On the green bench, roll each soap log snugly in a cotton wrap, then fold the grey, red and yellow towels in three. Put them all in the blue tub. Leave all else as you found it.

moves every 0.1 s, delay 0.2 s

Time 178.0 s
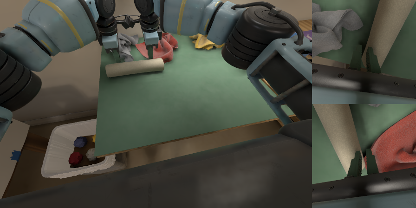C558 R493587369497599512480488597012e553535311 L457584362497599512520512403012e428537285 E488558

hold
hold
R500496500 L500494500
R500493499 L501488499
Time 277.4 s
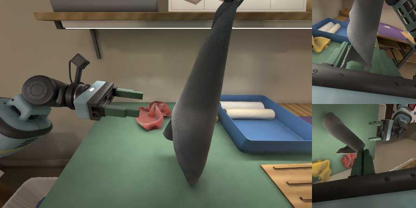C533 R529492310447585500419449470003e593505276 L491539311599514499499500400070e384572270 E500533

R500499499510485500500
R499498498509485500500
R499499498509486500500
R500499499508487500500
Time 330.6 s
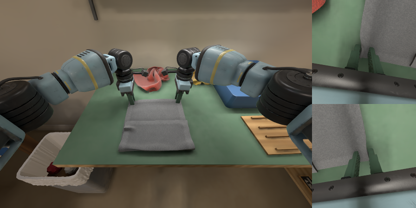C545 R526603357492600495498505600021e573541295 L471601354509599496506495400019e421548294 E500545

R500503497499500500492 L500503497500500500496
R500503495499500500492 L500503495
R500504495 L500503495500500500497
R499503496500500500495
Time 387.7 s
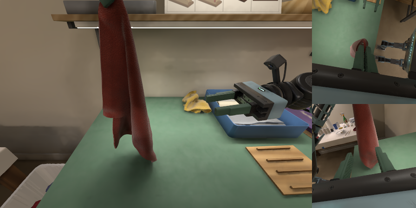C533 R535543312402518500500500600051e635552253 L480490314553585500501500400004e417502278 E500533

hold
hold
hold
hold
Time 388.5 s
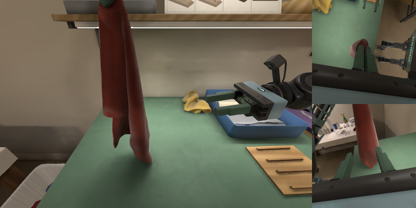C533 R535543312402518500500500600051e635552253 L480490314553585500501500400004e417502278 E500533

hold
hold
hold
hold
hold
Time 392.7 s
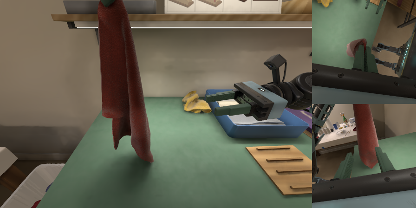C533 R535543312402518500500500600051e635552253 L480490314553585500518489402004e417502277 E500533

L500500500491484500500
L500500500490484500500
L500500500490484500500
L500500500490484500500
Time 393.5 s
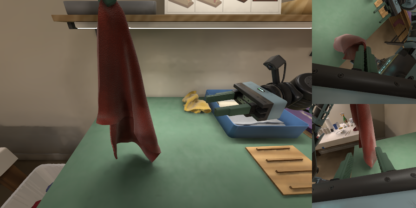C533 R535543312402518500500500600051e635552253 L480491315553585500559463428003e415500276 E500533

L500500500490484500500e498496496
L500500500490484500500
L500500500490484500500
L500500500490484500500
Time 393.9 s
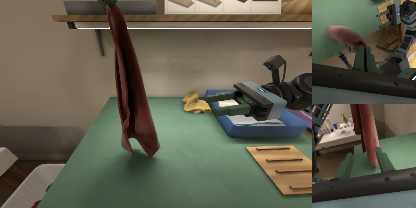C533 R535543312402518500500500600051e635552253 L480490315553585500574454451003e415499275 E500533

L500500500491484500500
L500500500491484500500
L500500500490484499500
L500499500490484499500
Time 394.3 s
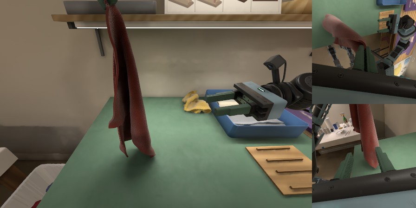C533 R535543312402518500500500600051e635552253 L480491315553585501583449478003e414498274 E500533

L500500500490484500500
L500500500490484500500e499495496
L500500500490484500500
L499499500490484500500
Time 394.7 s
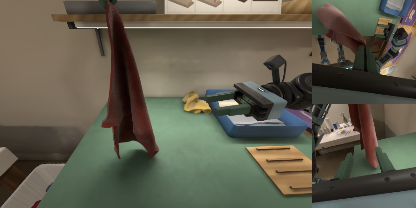C533 R535543312402518500500500600051e635552253 L480491315553585500585447507003e414497273 E500533

L500500500490484500500
L500500500490484500500
L500500500490484500500
L500499500490484500500
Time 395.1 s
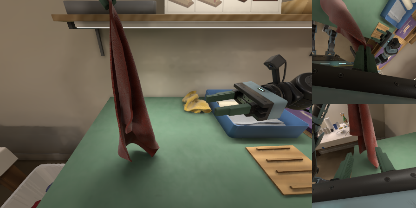C533 R535543312402518500500500600051e635552253 L480490315553585500579450535003e414496272 E500533

L500500500490483500500
L500500500490484500500
L500500500490484500500e500501501
L500500500490484500500
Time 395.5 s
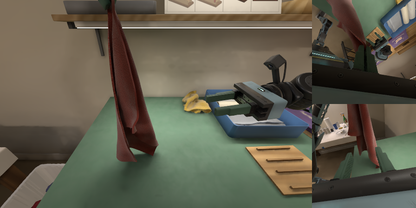C533 R535543312402518500500500600051e635552253 L480490315553585501567458560003e414496271 E500533

L500500500490484500500
L500500500490484500500
L500500499490484500500
L500500500490484500500e501502502
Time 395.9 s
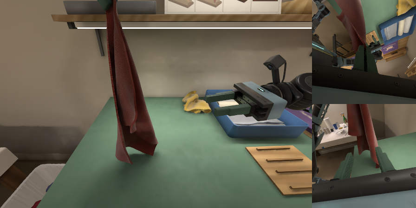C533 R535543312402518500500500600051e635552253 L480491315553585500550469581003e414496271 E500533

L500500500490484500500
L500500500490485500500
L500499500492486500500
L500499500492487500500
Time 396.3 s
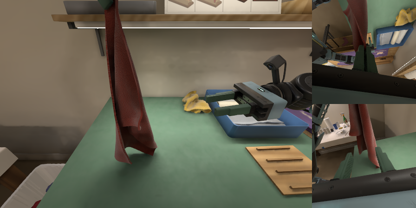C533 R535543312402518500500500600051e635552253 L480491315553585500529482594003e414496272 E500533

L500500500493488500500
L500500500494490500500
L500500500495492500500
L500500500496494500500
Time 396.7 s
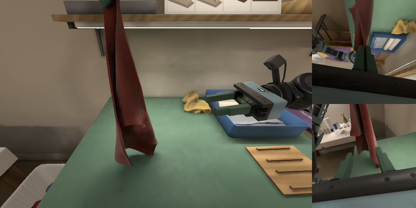C533 R535543312402518500500500600051e635552253 L480490315553585500510493599003e413495271 E500533

L500500500498496500500
hold
hold
hold
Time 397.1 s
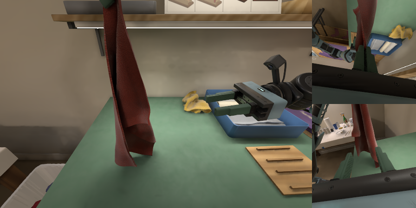C533 R535543312402518500500500600051e635552253 L480490315553585500503498600003e413495271 E500533

hold
hold
hold
hold
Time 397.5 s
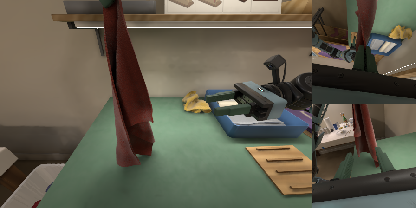C533 R535543312402518500500500600051e635552253 L480490315553585501503498600003e413495271 E500533

hold
hold
hold
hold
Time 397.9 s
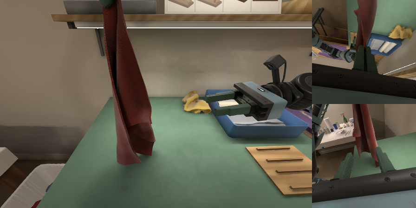C533 R535543312402518500500500600051e635552253 L480490315553585501503498600003e413495271 E500533

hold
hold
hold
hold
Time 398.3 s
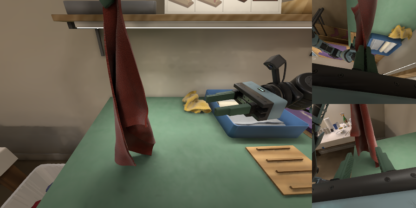C533 R535543312402518500500500600051e635552253 L480490315553585501503498600003e413495271 E500533

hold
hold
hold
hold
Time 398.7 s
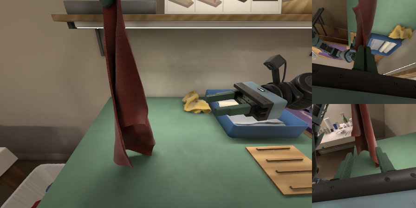C533 R535543312402518500500500600051e635552253 L480490315553585501503498600003e413495271 E500533

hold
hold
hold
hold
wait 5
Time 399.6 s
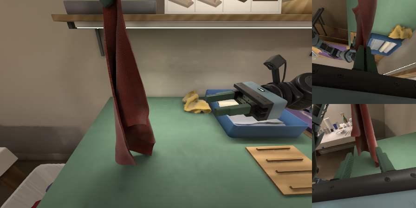C533 R535543312402518500500500600051e635552253 L480490315553585501503498600003e413495271 E500533

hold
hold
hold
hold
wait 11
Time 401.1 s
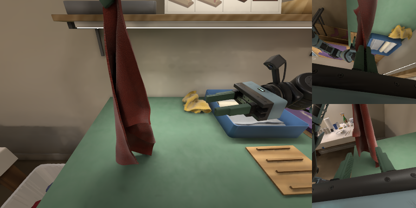C533 R535543312402518500500500600051e635552253 L480490315553585501503498600003e413495271 E500533

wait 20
R496501497500501501500
R491501493500502501500
R487502490500504501500e501506497
R483503489500505501500e501511497
R480504488500505502500e500509498
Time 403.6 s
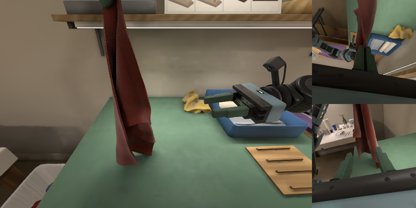C533 R532543310401517503503500600051e636553252 L480490315553585501503498600003e413495271 E500533

R478503488500506502500e500504499
R477503489500506502500e501499500
R477503490500506502500
R476502491501507502500
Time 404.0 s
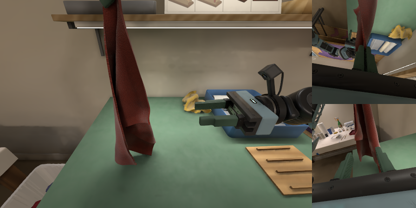C533 R522545305402514512512500599051e636555252 L480490315553585501503498600003e413495271 E500533

R476503492501507501500
R481503495500506501500
R487501498500505501500
R489501500500506500500
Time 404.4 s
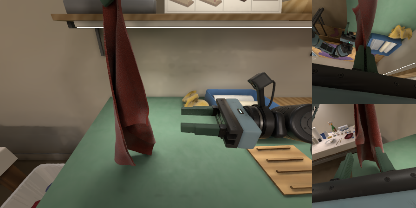C533 R513546301403511521521500598051e634550255 L480490314553585501503498600003e414495271 E500533

R489501500500506500500e495465505
R488501494500502500500e495476504
R487504488500498499500e494508509 Le500499500
R490504493500500499500e493536511
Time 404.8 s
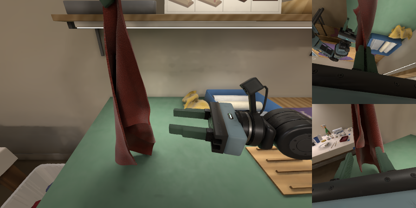C533 R508546300404511527527500596051e633540257 L480490315553585501503498600003e413495271 E500533

R498500505500506501500e494547507
R500498508500508502500e494539505
R498499504500506501500e493524505
R495500501500504500500
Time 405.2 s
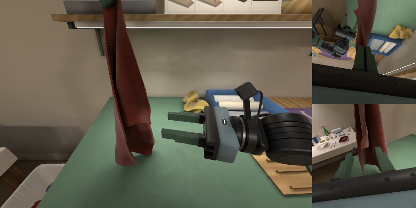C533 R505547300406510532532500595051e630556260 L480490315553585501503498600003e413495271 E500533

R494500501500504501500
R491501500501505501500
R491501500501506501500
R494500501500505500500e488516508
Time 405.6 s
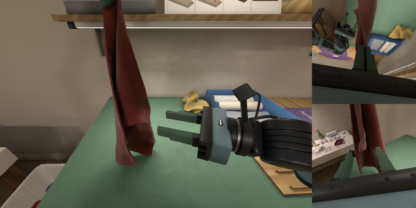C533 R502547300408509538538500592051e626563264 L480490315553585501503498600003e413495271 E500533

hold
R500500500500500500500
hold
hold
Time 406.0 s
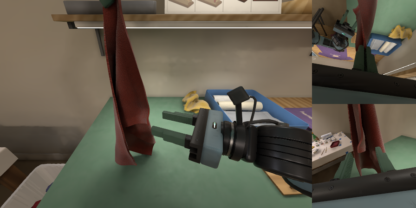C533 R501547300410509542542500591051e623567266 L480490315553585501503498600003e413495271 E500533

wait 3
R497500501500500500497
R494500502500501500496
R492500504
R491500505500502500500
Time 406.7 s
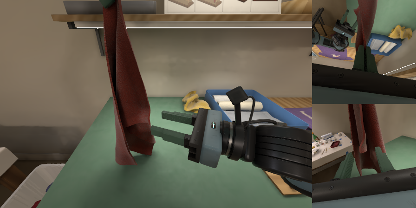C533 R500547301410509542542500591047e621568267 L480490315553585501503498600003e413495271 E500533

R490500506
R489500506500502500495
R489500505
R490500505500502500500
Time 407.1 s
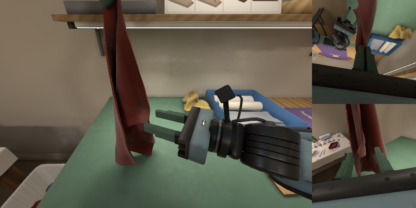C533 R495547303411509544545500590042e616570271 L480490315553585501503498600003e413495271 E500533

R492500504
R493500503500501500500
hold
hold
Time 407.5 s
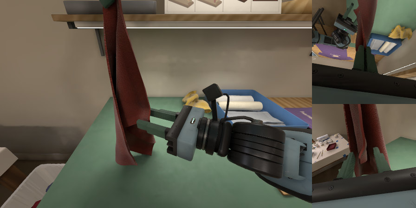C533 R492547305412509546546500589042e611572274 L480490315553585501503498600003e413495271 E500533

hold
R500500500500500500460
R500500500500500500460
R500500500500500500460
hold
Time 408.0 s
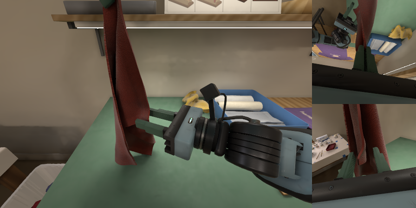C533 R491547305412509546547500588026e611572274 L480490315553585501503498600003e413495271 E500533

hold
hold
hold
hold
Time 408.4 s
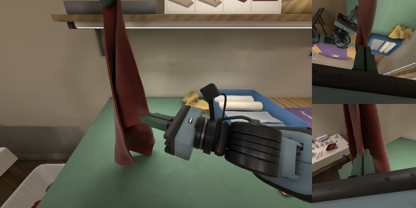C533 R491547305412509546547500588003e611572274 L480490315553585501503498600003e413495271 E500533

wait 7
R503499501499499499500
R506498502499498497500
R507498502499497496500 L500500500500499500500
R507498502499496496500 L499499501
R508498502499496495500
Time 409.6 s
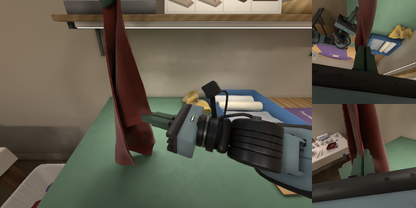C533 R493546306411512545545499589003e614567274 L480490315553585501502498600003e413495271 E500533

R510497503499496495500 L499500501500499499500
R510497503498495494500
R510496503498495494500e512473494 L499500501
R511496504498495494500e510475494 L499499502501500500500
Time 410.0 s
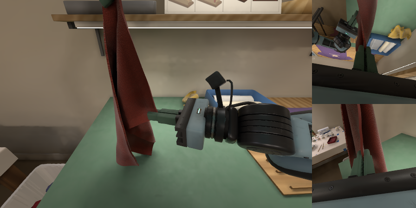C533 R497545307410519539539498592003e619558272 L480490315554584501501498600003e413495271 E500533

R512495504498495494500e508479494 L499500502501499500500
R512494504499495494500e506484495 L499500502
R512494505499495493500e503488497 L499500503501499499500
R512495506499495493500e501493499 L499500504
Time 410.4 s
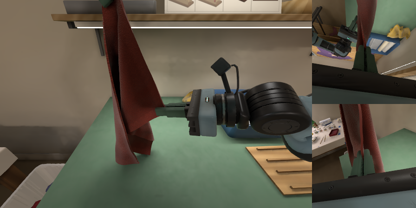C533 R502543309410528532533497594003e623549269 L480490316554584503500497600003e412495270 E500533

R512493506500495493500e498493501 L498500504502499500500
R512492507500495492500e498492502 L498501505503499500500
R512491507501495491500 L498501505503500499500
R513490508502496491500 L498502507503500499500
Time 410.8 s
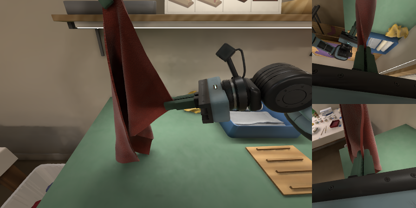C533 R507541311411538526526494597003e623545269 L479490317554584505499494600003e411495270 E500533

R513490510502497491500 L498502508504500500500
R513488510502497491500 L498501508505500500500
R513488510503497491500 L498502508505500499500
R513487511504497491500 L497502509505500499500
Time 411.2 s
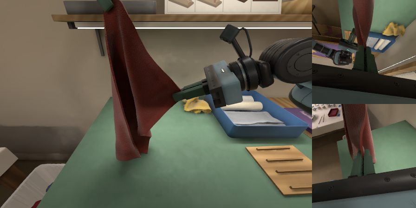C533 R513537316416549522519489598003e621541271 L478491320555583510499489599003e410496271 E500533

R513486512504498491500 L497502509506500500500
R512486512504498490500 L498502510506500500500
R511486512505498490500 L498503510506500499500
R511486513505498490500 L498503510506500499500e496508504
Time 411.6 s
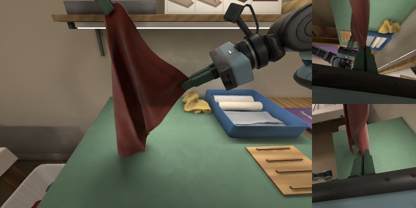C533 R518531320422559522513481597003e618535273 L477492324555582516500481598003e409498271 E500533

R510485513505499491500 L497503510505500500500e497509504
R510485512505499491500 L497504510505500500500
R509485512505499491500 L498503510505500499500
R508485513505500491500 L498504510505500499500
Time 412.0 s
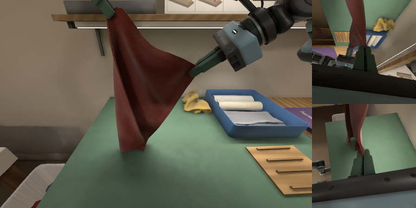C533 R523524326431568525508473596003e613528275 L476493329556580523499473596003e407500272 E500533

R507485514505500491500e488481502 L498504511505500500500
R506486514505500491500e488481501 L498504511505501500500
R506486513505501492500 L498505512505500500500
R505487514505501493500 L497505513505500499500
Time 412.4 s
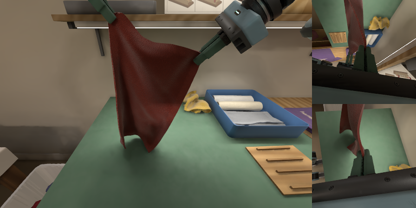C533 R527518332440575529503466594003e608521276 L475495333557577528500466594003e406502273 E500533

R504487515505501493500 L498505513505500499500
R504488515505502493500 L498505513505500500500
R503488515505502494500 L498505514505500500500
R502489515505502495500 L498506514505500500500
